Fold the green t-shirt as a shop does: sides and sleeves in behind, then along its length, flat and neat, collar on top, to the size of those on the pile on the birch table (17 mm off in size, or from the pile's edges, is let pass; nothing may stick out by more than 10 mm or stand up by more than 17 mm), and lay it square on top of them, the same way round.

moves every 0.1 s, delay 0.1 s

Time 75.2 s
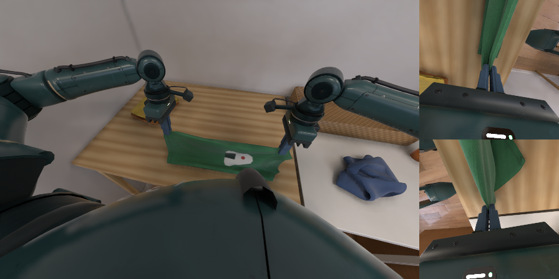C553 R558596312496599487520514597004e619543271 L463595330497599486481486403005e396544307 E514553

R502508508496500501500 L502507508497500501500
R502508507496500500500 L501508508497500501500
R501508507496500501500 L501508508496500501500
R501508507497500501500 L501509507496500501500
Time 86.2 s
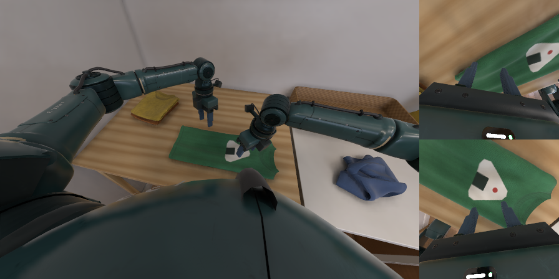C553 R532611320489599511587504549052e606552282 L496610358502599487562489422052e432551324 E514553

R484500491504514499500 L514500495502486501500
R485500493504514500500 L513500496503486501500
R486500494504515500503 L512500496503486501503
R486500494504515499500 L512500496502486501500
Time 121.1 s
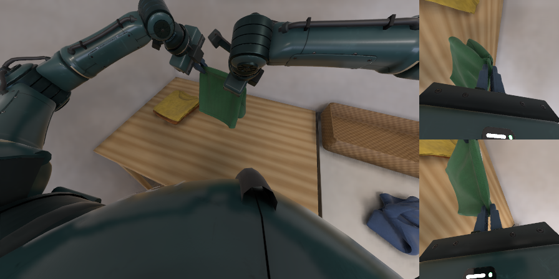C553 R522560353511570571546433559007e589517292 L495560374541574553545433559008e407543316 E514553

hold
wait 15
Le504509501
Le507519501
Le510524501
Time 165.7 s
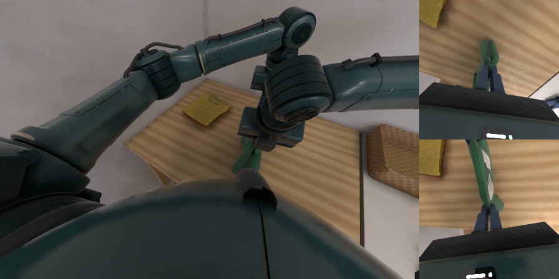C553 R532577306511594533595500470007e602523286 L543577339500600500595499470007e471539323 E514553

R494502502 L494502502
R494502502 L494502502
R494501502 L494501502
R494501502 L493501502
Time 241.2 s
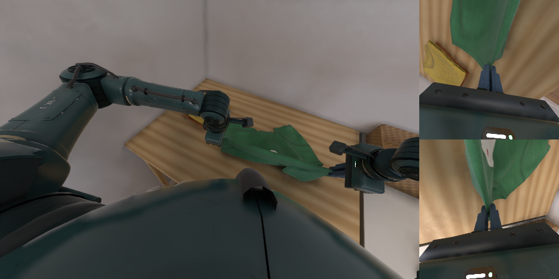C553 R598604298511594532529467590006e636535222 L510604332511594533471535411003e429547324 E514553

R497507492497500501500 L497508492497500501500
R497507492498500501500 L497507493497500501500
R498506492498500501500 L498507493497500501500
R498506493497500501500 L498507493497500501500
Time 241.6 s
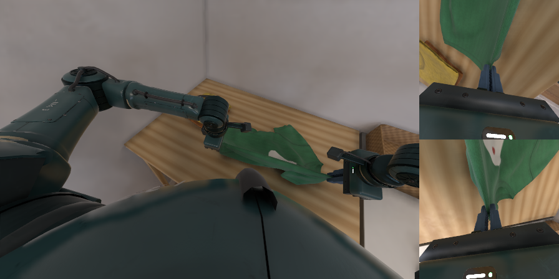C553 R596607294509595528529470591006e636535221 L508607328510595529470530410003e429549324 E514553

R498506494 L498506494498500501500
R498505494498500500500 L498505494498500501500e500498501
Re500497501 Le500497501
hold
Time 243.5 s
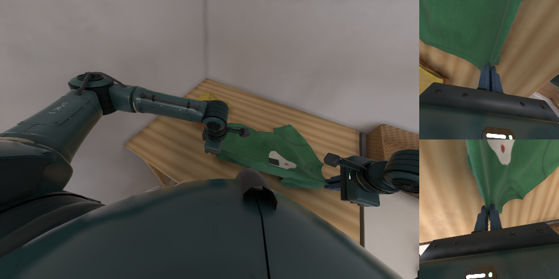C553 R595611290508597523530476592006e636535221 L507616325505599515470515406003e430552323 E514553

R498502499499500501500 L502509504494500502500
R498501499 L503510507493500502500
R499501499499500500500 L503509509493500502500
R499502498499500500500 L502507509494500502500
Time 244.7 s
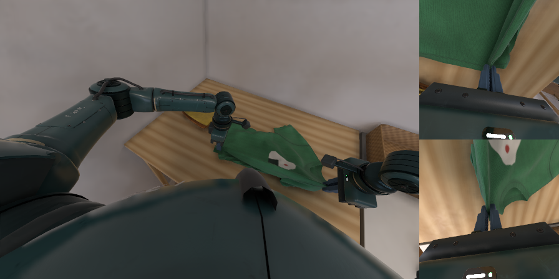C553 R594612289506598520530479593006e636535223 L510623334498600492469492405003e439556324 E514553

hold
L500500500500500500512
hold
hold
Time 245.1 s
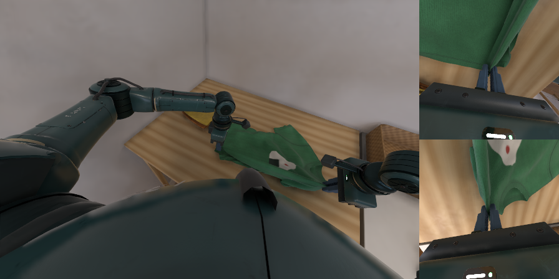C553 R594612289506598520530479593006e636535223 L510623334498600492469492405012e439556324 E514553

hold
L500500500500500500509
L500499500
L500498500500500501503
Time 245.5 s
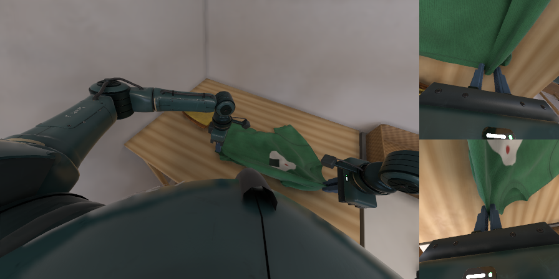C553 R594612289506598520530479593006e636535223 L510623334498600492469492405024e439556324 E514553

L500496500
L501494500500500500504
L501491500
L501490499
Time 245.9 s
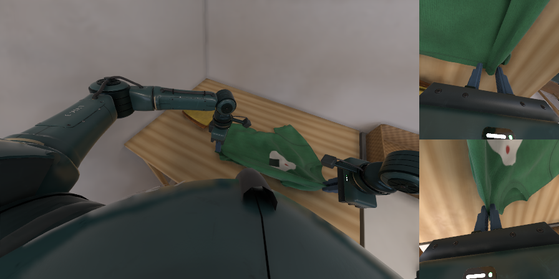C553 R594612289506598520530479593006e636535223 L510621334497600492469491405030e439555324 E514553

L502490498
L503492495501500499504
L503495490503500499500
L502496487504500499500
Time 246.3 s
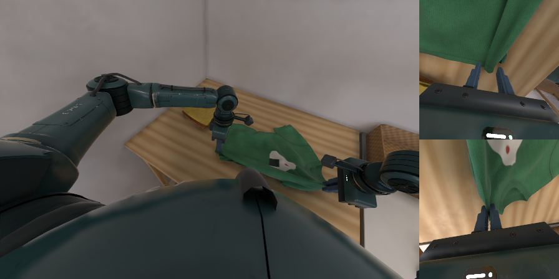C553 R594612289506598520530479593006e636535223 L511617332498600493469493405034e439554324 E514553

L502497485504500499500
L501498485503500499500
L501500487502500499500e500499500
Re500503499 L501502489e501499500
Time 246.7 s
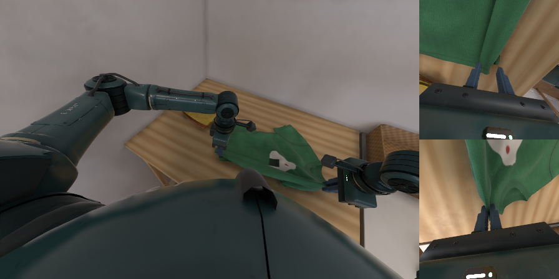C553 R594612289506598520530479593006e636535223 L512616326499600499469499405034e438553324 E514553

L501504492e501500500
L501505494
R500500500 L500503496
hold
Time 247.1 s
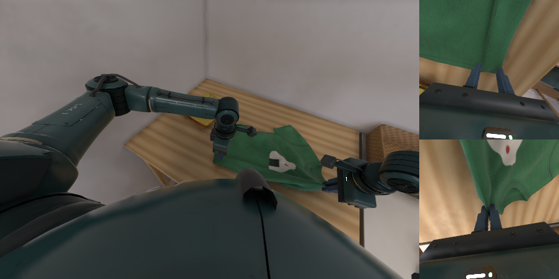C553 R594612289506598520530479593006e636536223 L512618323500600500469499405034e438554324 E514553

L500500500
hold
R500500499
R499503497503500499500
R498506494506500498500
R497508492508501497500
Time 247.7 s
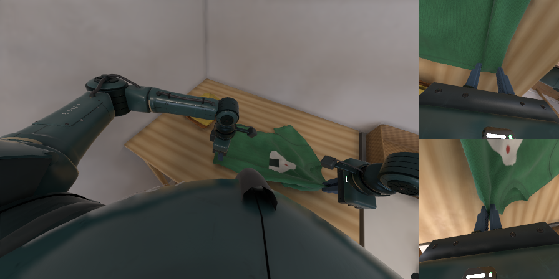C553 R593613288507597522530477593006e636536221 L512618322500600499469499405034e438554324 E514553

R497510491510501496500
R497512490511500496500
R498513491511500496500
R499508495
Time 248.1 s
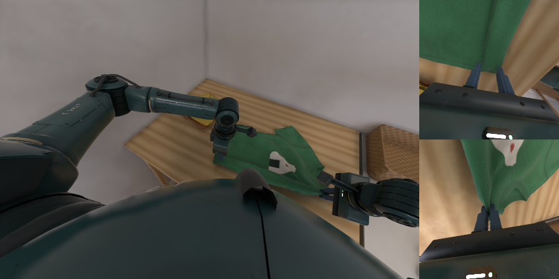C553 R592617284512593535529463588006e636538216 L512618322500600499469499405034e438554324 E514553

hold
hold
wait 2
R500500500501500500520 L499500500500500500503
L498500501
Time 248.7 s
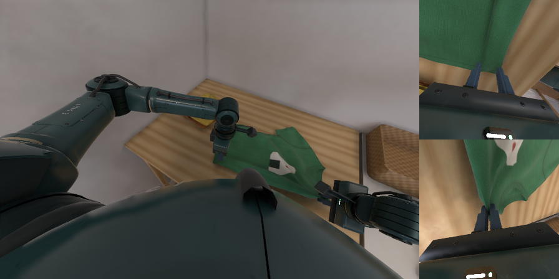C553 R592619283513590540529457586006e636539215 L512618322500600499469499405034e438554324 E514553

hold
hold
hold
hold
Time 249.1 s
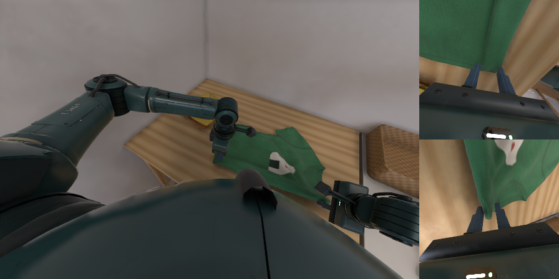C553 R592619283513590541529457585026e636539214 L512618323500600499469499405037e437554324 E514553

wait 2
R500494502496500501500 L499499500
R500487503493499502500 L498499500
R499483504491499503500 L497499501
R498483504489500504500 L497500501
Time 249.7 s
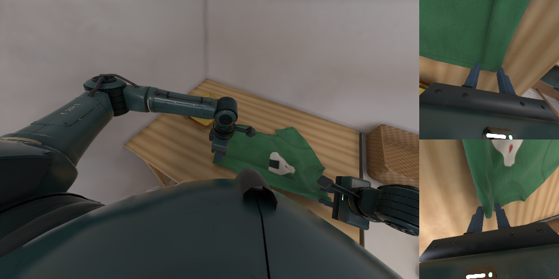C553 R592616284511593535529463588026e636539215 L511618323500600499469499405037e437554324 E514553

R496486507489500504500 L497499501
R493490509491499503500 L496499501
R488493512491500503500 L496499501
R483494516491500503500 L496499501501501500500
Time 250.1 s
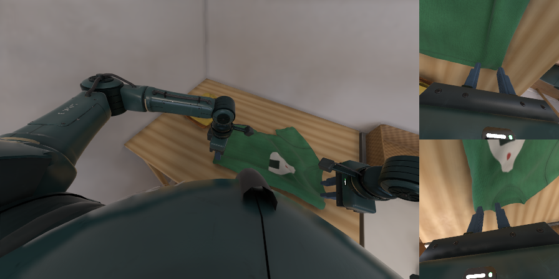C553 R589610287507598520530479593026e636536222 L510617323500600499469499405037e435553324 E514553

R477494520491500503500 L495499501
R472495523491500503500 L494499501500500500503
R470497523491500503500 L494499502
R470498521491500503500 L495499502
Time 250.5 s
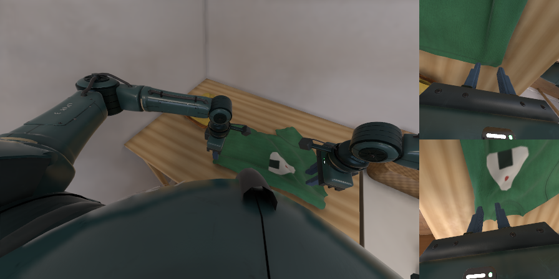C553 R578608296502600506531493595026e634533243 L507617324500600500469500405040e433553324 E514553

R469499518494500503500 L495499501
R468501515 L494498501
R468502511499500501500 L494498501
R466502509499500501500 L494499501
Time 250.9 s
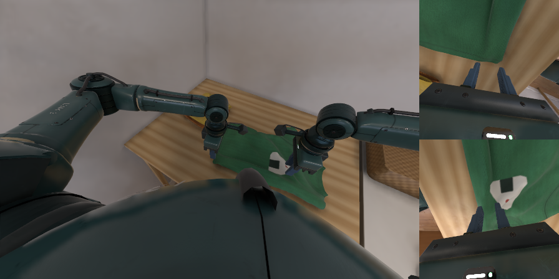C553 R564608303499600498531502595026e626533261 L505616324500600500469500405040e431552323 E514553

R466503507498500500500 L494499501500500500503
R466504505498500500500e479501528 L494499502
R467504505499500501500e479501525 L495499502
R469504506 L495498501
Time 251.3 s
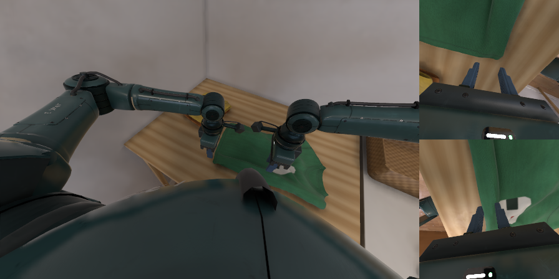C553 R549609305499600495531505595026e617534275 L502615325500600500469500405043e428551323 E514553

R471505506 L495498501
R474507505501500500500 L495500501
R476507505502500499500 L496500501
R478508504502500499500 L496499501
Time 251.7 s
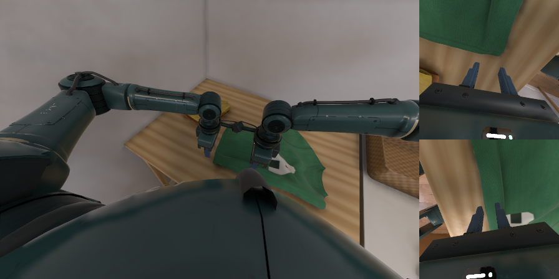C553 R537612308499600496531504595026e607536284 L500615325500600500469500405043e426551322 E514553

R481508503502500500500 L496499501
R483508503502500500500 L497499501500500500503
R485507502 L498499501
R488505502501500500500 L498499501
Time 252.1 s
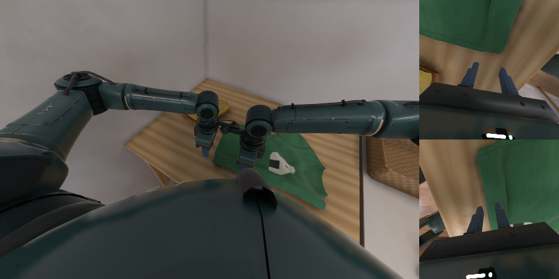C553 R528615309500600499531501595026e599539289 L499615326500600500469500405046e424551322 E514553

R493503501
hold
hold
hold
L503501503500500500497
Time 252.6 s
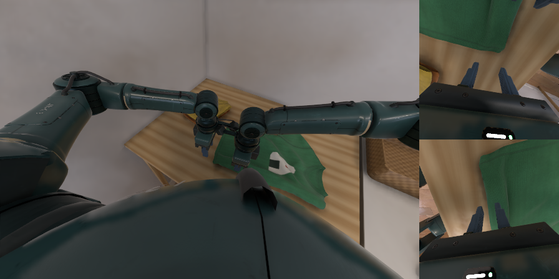C553 R526616309500600500531501595026e596540291 L498615326500600500469500405046e424551322 E514553

L506502507
L508504509
L509505511
L510507512
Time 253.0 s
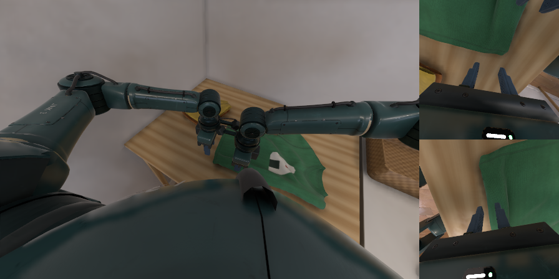C553 R526616309500600500531500595026e596540291 L501616328500600500469500405043e426551322 E514553

L510509512501500500497
L509511510
L508512508
L507513506
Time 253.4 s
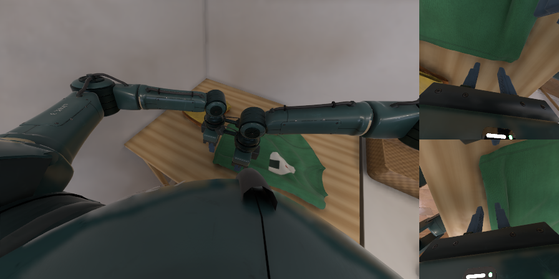C553 R526616309500600500531500595026e596540291 L505619333500600500469500405040e431553323 E514553

L505513504
L504511503
L503510502
hold
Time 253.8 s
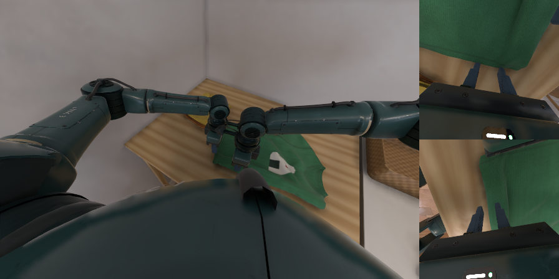C553 R526616309500600500531500595026e596540291 L507625335500600500469500405040e434556323 E514553

hold
L500500500
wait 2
L500501500
L500502500
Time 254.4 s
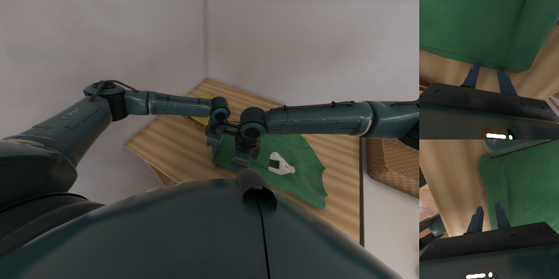C553 R526616309500600500531500595026e596540291 L508626336500600501469500405040e435557323 E514553

L500503500
L500503500
L500503500
L500503500
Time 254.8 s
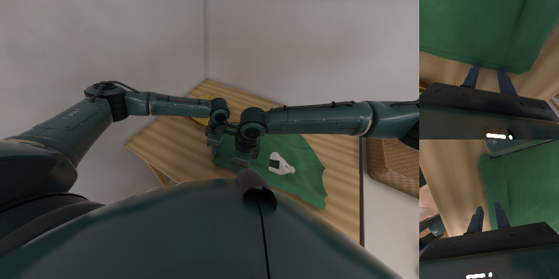C553 R526616309500600500531500595026e596540291 L508627336500600501469500405040e435557323 E514553

L500504500
hold
L500503500
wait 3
L500502500
hold
hold
L500503500500500500494
hold
hold
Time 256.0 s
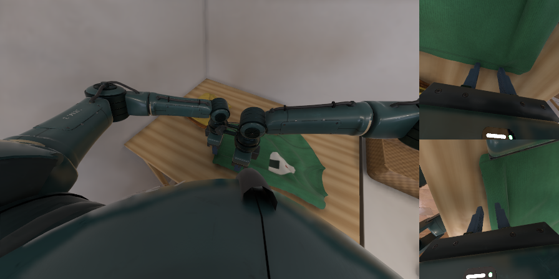C553 R526616309500600500531500595026e596540291 L508628336500600501469500405035e435558323 E514553

hold
L499503500500500500497
hold
hold
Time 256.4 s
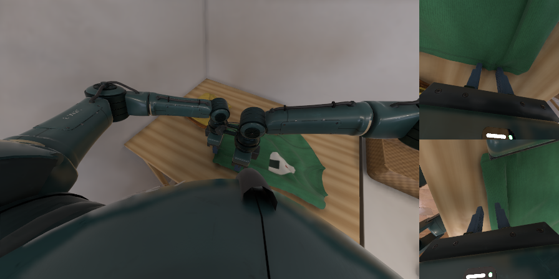C553 R526616309500600500531500595026e596540291 L508628336500600501469501405032e435558323 E514553

hold
L499503500500500500495
hold
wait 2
L499503500500500501496
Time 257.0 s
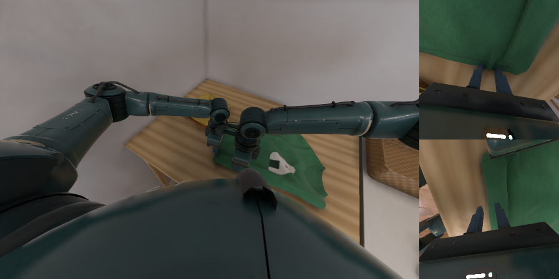C553 R526616309500600500531500595026e596540291 L508628336500600501469501405027e435558323 E514553

hold
hold
hold
L499503499500500500495
hold
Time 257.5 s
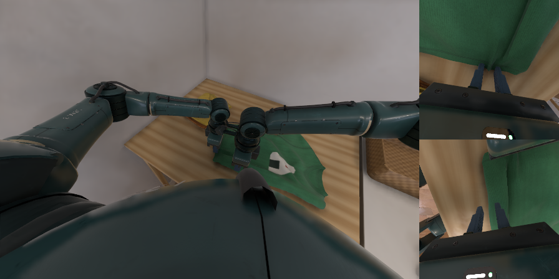C553 R526616309500600500531500595026e596540291 L508628336500600501469501405023e435558323 E514553

hold
hold
L499503500500500500497
hold
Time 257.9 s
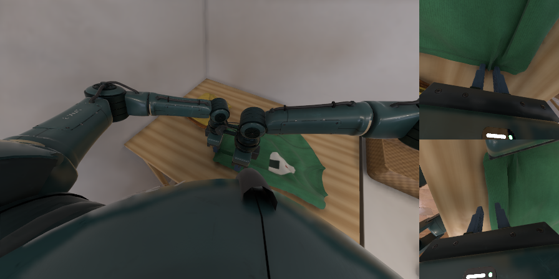C553 R526616309500600500531500595026e596540291 L508628336500600501469501405016e435558323 E514553

hold
hold
L499504500500500501495
hold
L499503500
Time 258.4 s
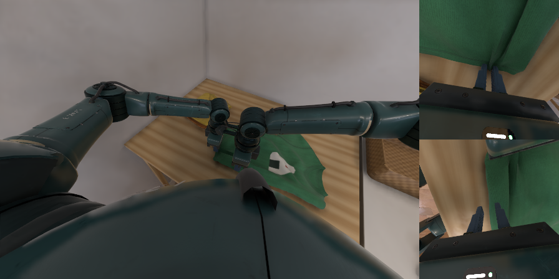C553 R526616309500600500531500595026e596540291 L508628336500600501469501405011e435558323 E514553

hold
L500503500500500500497
hold
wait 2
L499503500499500500497
